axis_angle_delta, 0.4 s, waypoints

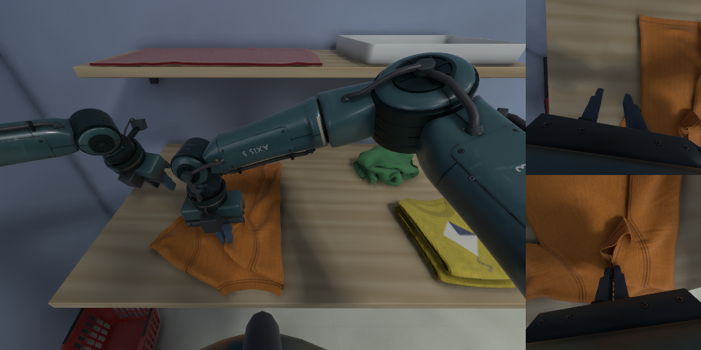R 391 82 812, 0 -13 -99, 0 -99 13, 4. L 517 257 862, 41 -11 -90, -25 -97 1, 36. Base. Head 0 38. Camera 116 0 1205, 79 0 -62, 0 -100 0

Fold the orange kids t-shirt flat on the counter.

right position: 0.1 0.5 -0.4; rotation: -0.98 -0.17 0.07 0.8; gripper: 0.0
base: 0.0 0.0 0.0
head: 0.0 -0.1
